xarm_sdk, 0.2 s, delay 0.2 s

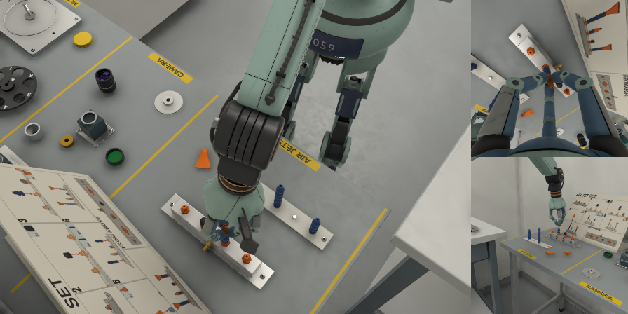R 665 -53 103, 17 -8 -98, 5 -99 9, 8, tips 0 -11 146, 11 6 146, -11 6 146. Camera 920 58 842, -46 -17 -87, -35 94 0
arm.set_servo_cartesian([664.8, -53.0, 102.9, 175.0, -9.4, 3.9])
arm.set_gripper_position(49)
arm.move_thumb(0.0, -10.9, 146.2)
arm.move_index(10.7, 5.9, 145.8)
arm.move_middle(-11.5, 6.4, 146.3)

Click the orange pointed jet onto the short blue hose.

arm.set_servo_cartesian([663.3, -53.6, 88.4, 174.7, -7.6, 3.9])
arm.set_gripper_position(0)
arm.move_thumb(0.0, 4.3, 138.2)
arm.move_index(-7.3, -3.1, 134.7)
arm.move_middle(8.8, -5.0, 133.1)
